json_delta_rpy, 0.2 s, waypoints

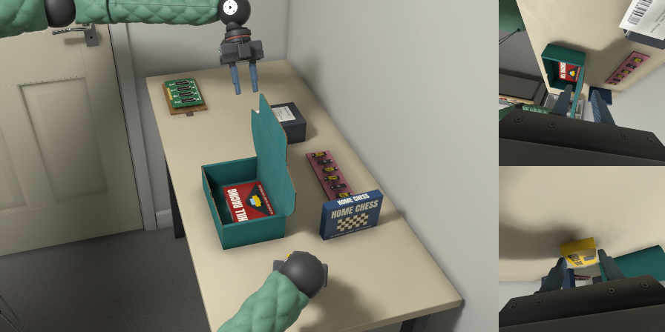R 830 -307 25, 34 57 -74, -86 51 0, 59. L 915 147 236, -9 -56 -82, 99 -16 0, 36. Base. Camera 400 -947 944, 34 70 -63, 90 -43 0

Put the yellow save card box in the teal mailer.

{"right": {"position": {"x": 1.9, "y": 3.6, "z": -4.8}, "rotation": {"roll": 0.1, "pitch": 0.0, "yaw": 0.0}}, "left": {"position": {"x": -0.1, "y": -0.1, "z": 0.1}}, "base": {"forward": -0.1, "left": 0.0, "turn_left": 0.0}}
